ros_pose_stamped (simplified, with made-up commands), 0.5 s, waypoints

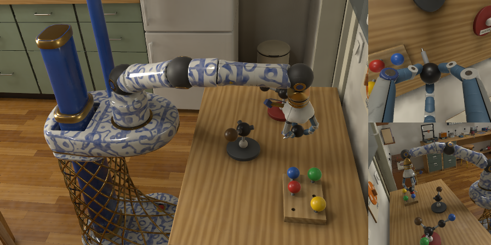R 658 -128 184, 8 29 -95, 68 69 27, 33, tips 0 -22 145, 22 13 145, -22 13 145. Base. Camera 531 -1167 1001, -18 78 -60, 98 17 -7
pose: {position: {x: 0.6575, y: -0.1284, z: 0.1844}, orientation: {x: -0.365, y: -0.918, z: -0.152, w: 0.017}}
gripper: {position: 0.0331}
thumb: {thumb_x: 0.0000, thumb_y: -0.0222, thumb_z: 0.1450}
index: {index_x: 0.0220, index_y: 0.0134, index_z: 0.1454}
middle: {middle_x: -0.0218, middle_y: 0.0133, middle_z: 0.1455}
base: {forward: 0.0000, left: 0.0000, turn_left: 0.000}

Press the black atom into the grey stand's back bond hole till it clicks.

pose: {position: {x: 0.6040, y: -0.0376, z: 0.1799}, orientation: {x: -0.467, y: -0.874, z: 0.041, w: 0.125}}
gripper: {position: 0.0183}
thumb: {thumb_x: 0.0000, thumb_y: 0.0107, thumb_z: 0.1237}
index: {index_x: -0.0192, index_y: -0.0107, index_z: 0.1109}
middle: {middle_x: 0.0193, middle_y: -0.0106, middle_z: 0.1111}
base: {forward: 0.0001, left: 0.0001, turn_left: 0.000}
